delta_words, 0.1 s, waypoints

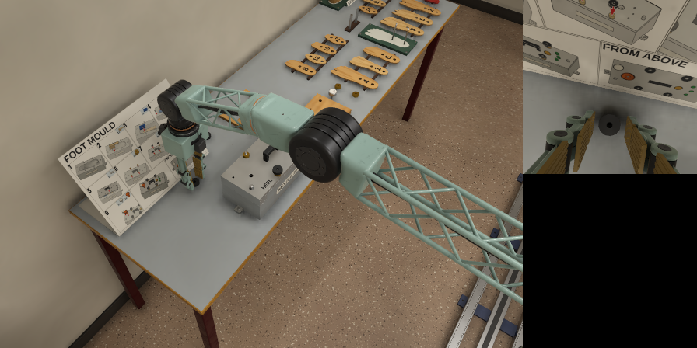R -215 1151 892, 1 100 0, 52 0 85, 45. Base. Camera 1187, 0 79 62, 100 -1 0

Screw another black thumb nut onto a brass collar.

R down 6 ccw 1 B500500500
